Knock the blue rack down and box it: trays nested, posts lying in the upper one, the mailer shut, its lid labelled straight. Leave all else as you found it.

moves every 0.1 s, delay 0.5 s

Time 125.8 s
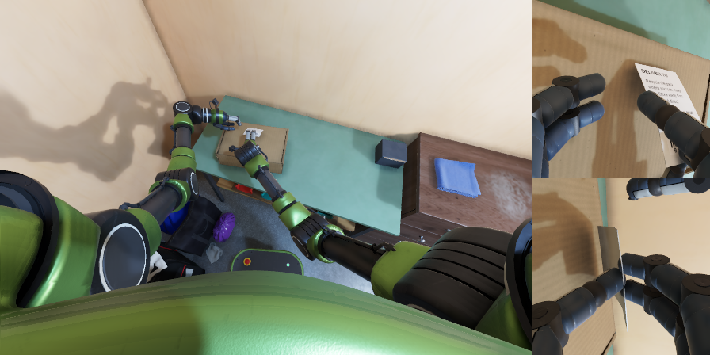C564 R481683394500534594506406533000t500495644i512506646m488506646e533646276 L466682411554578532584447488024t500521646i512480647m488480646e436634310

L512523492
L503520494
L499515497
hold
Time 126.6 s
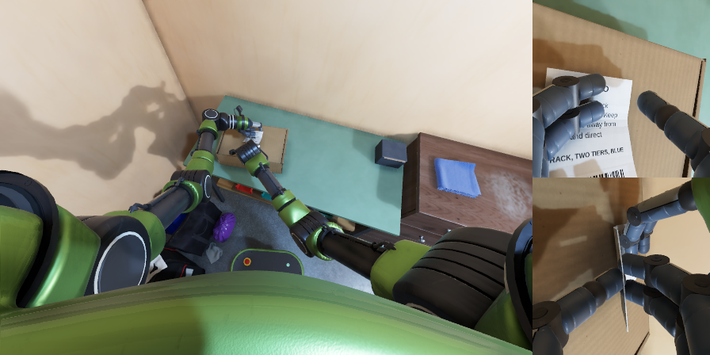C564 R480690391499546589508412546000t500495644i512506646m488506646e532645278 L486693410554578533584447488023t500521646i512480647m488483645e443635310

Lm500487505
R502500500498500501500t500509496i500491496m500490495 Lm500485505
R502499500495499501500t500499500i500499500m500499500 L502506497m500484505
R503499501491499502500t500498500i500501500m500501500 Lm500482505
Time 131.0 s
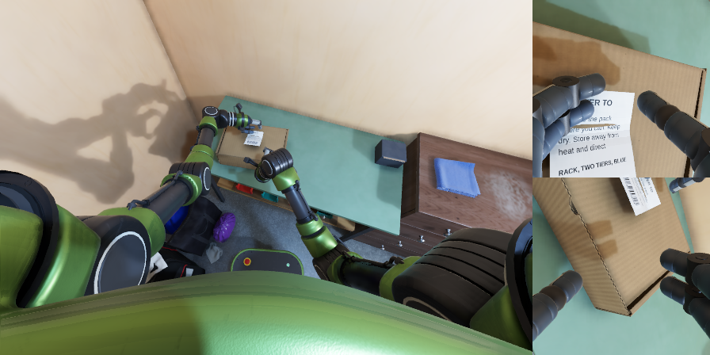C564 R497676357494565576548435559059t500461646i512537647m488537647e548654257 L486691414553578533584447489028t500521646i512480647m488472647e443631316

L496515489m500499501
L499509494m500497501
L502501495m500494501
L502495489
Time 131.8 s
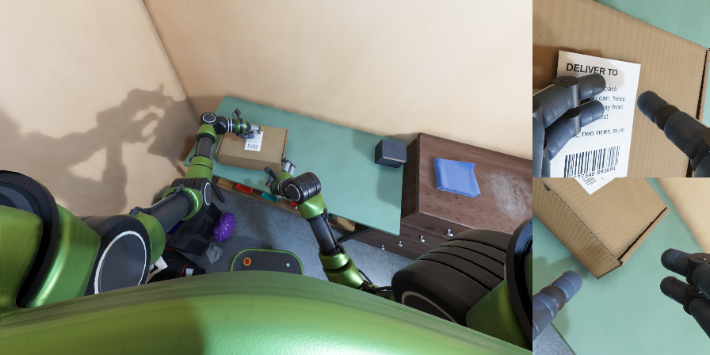C564 R510671345496559581569443545059t500461646i512538647m488537647e561653233 L485692406554578533584447488024t500521646i512480647m488480647e443639306

L497513491m500506499
L499507495m500504499
L501500496
L501492493
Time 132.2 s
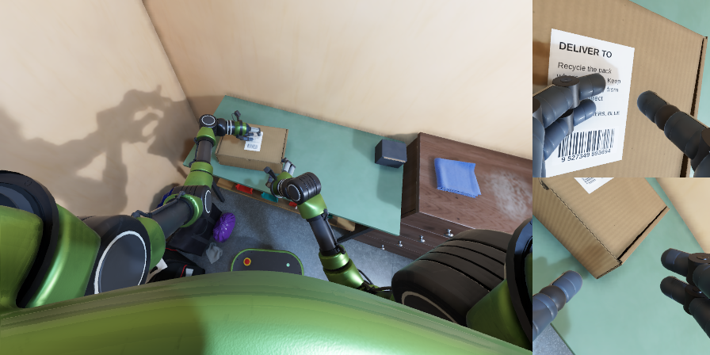C564 R510671344496559581569443545059t500461646i512538647m488537647e560653233 L484691400554578533584447488027t500521646i512480647m488474648e442642299

L500488488m500495502
L498492481
L496501477
L496510481m500500499
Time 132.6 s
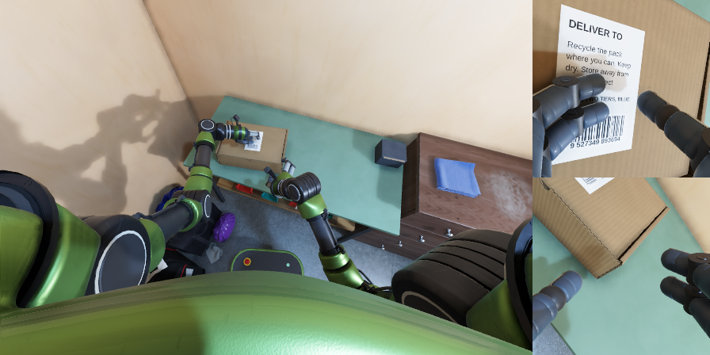C564 R510671345496559581569443545059t500461646i512538647m488537647e561653233 L484693398554578533584447488022t500521646i512480647m488484645e442643297

L496514490m500500499
L498508496
L500500498m500498501
L502491498
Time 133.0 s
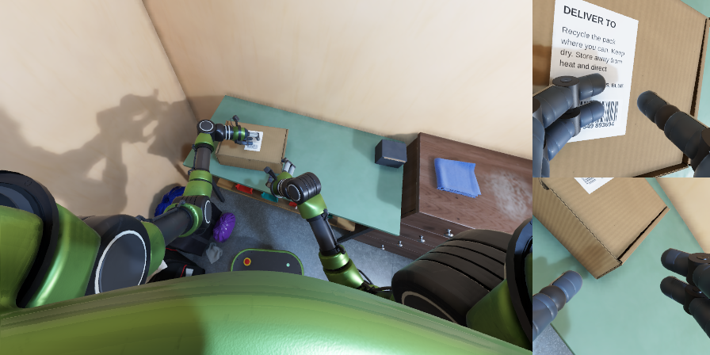C564 R510671344496559581569443545059t500461646i512538647m488537647e560653233 L483691393554578532584447488024t500521646i512480647m488480647e442646292

L503485498m500495503
L503486499
hold
L501496499m500501500
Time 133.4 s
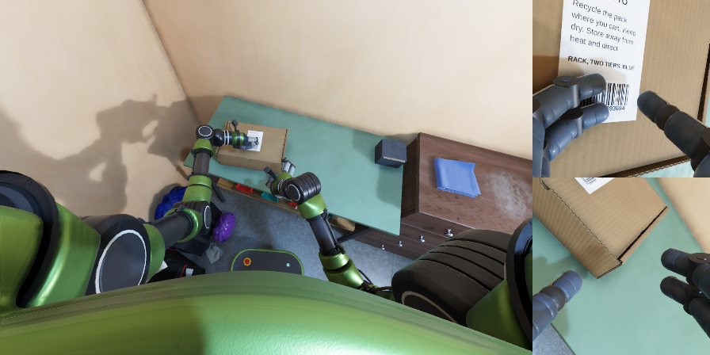C564 R510671345496559581569443545059t500461646i512538647m488537647e561653233 L482694391554578533584447488022t500521646i512480647m488484645e442647290

Lm500501499
hold
hold
hold
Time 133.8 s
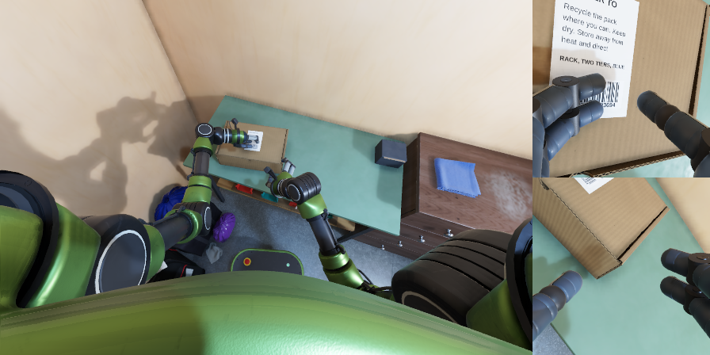C564 R510671344496559581569443545059t500461646i512538647m488537647e560653233 L483690391554578532584447488025t500521646i512480647m488479647e442647289

hold
R501500498
R501500497
hold
R500499498
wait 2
L498489497501500501500
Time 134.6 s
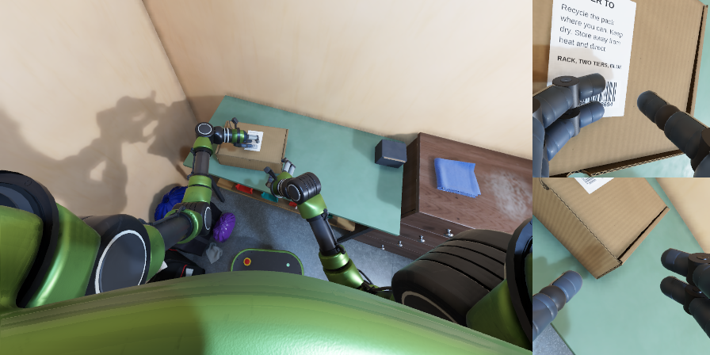C564 R510671344496559581569443545059t500461646i512538647m488537647e561653233 L483690391554578532584447488024t500521646i512480647m488480647e442647289

L493480493503500502500t500504500i500497500m500497500
L477475482509501505500t500512500i500488500m500488500
L461477469516502509500t500517500i500483500m500483500
L448479459521503512500
L443481454523503514500
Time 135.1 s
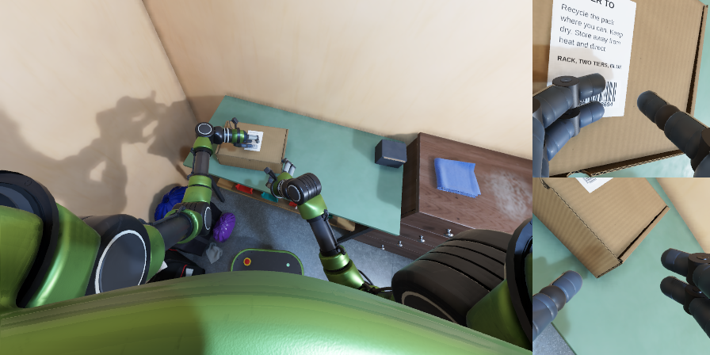C564 R510671344496559581569443545059t500461646i512538647m488537647e561653232 L483690391554578532584447488024t500521646i512480647m488480647e442647289

L441482453523503515500m500496500
L441483454523503515500
L441483454524504515500i500499500
L442484454523504515500
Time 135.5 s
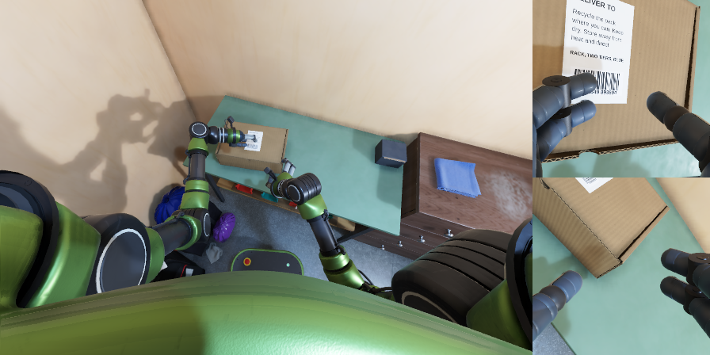C564 R510671344496559581569443545059t500461646i512538647m488537647e561653232 L475683385549577541587454482049t500534646i512468647m488468647e441651277

L446485458522503514500
L454487463519503512500
L469491475513502508500
hold
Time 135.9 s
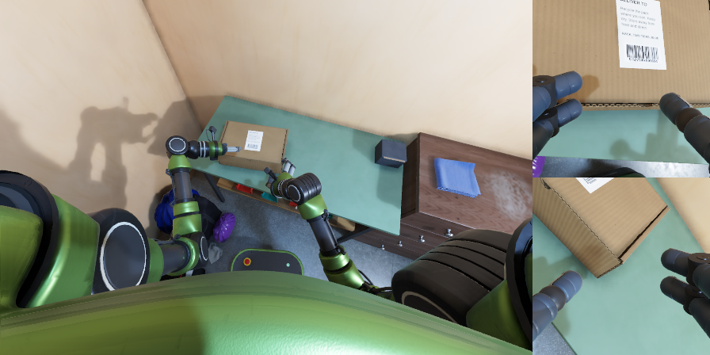C564 R510671344496559581569443545059t500461646i512538647m488537647e561653233 L456677371539571559592475470059t500538646i512463647m488462647e442654260

L494498495
hold
hold
hold
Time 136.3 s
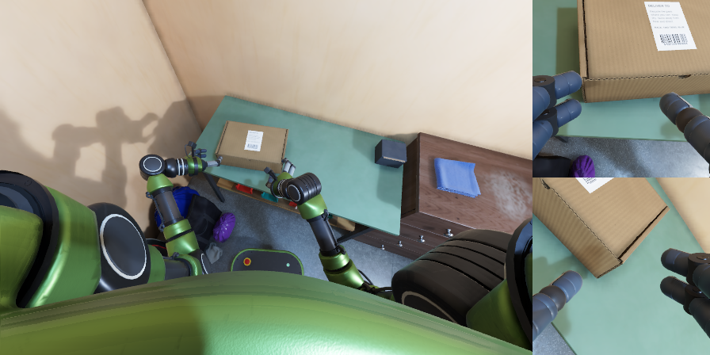C564 R510671344496559581569443545059t500461646i512538647m488537647e561653233 L439672359532560573593496463059t500539646i512462647m488462647e446654250

hold
hold
L499499499
hold
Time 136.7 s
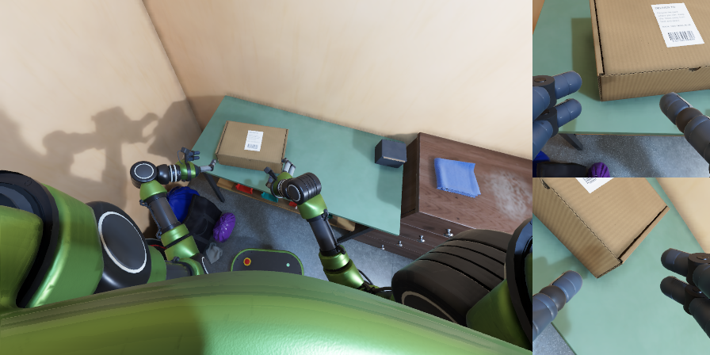C564 R510671344496559581569443545059t500461646i512538647m488537647e561653233 L436671357531558575593500462059t500539646i512462647m488462647e447654249

hold
L500500499
hold
hold
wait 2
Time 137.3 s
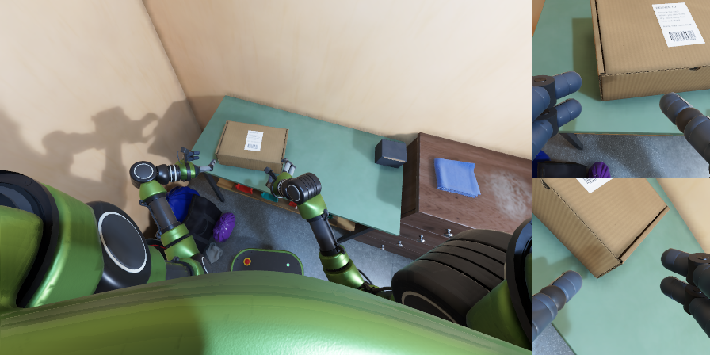C564 R510671344496559581569443545059t500461646i512538647m488537647e561653233 L436671357531558575593500462059t500539646i512462647m488462647e447654250

hold
hold
hold
hold
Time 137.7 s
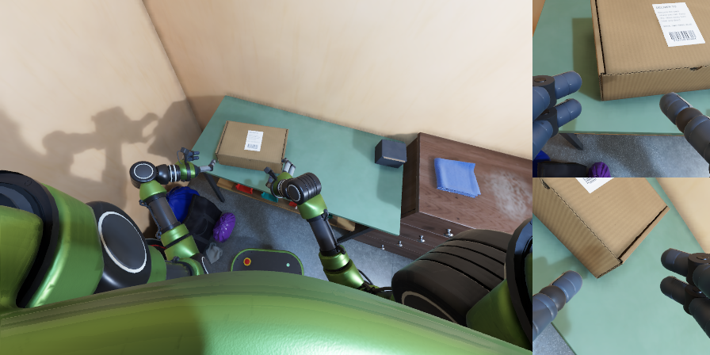C564 R510671344496559581569443545059t500461646i512538647m488537647e561653233 L436671357531558575593500462059t500539646i512462647m488462647e447654250

hold
hold
hold
hold
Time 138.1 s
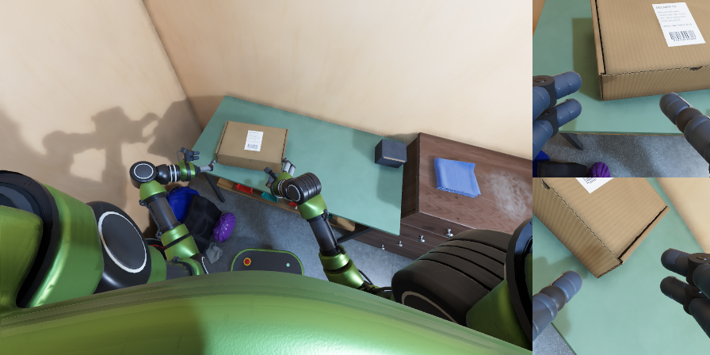C564 R510671344496559581569443545059t500461646i512538647m488537647e561653233 L436671357531558575593500462059t500539646i512462647m488462647e447654250

done
